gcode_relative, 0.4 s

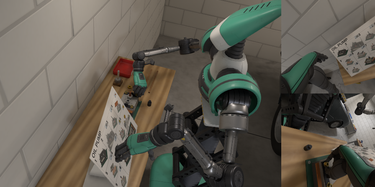R 405 -132 83, 25 17 -95, -55 83 0, 1, tips 9 35 122, 17 60 123, 6 44 66, -10 41 58, -22 40 53. L 374 466 341, 0 0 -100, -100 0 0, 96, tips 15 12 123, 21 -106 124, 4 -106 125, -13 -107 122, -28 -104 102. Base. Camera 390 1023 1132, 0 -74 -67, -99 -9 11

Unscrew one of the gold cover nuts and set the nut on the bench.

T1 G91 G1 X1.6 Y-0.1 Z1.1 A-0.2 B0.0 C-44.7 S0.0
T1 M100 (thumb) 4.8 9.9 -2.4
T1 M100 (index) 1.6 -8.2 -3.4
T1 M100 (middle) 0.1 -0.4 3.6
T1 M100 (ring) 0.1 -0.8 3.3
T1 M100 (little) 0.2 -0.7 2.7
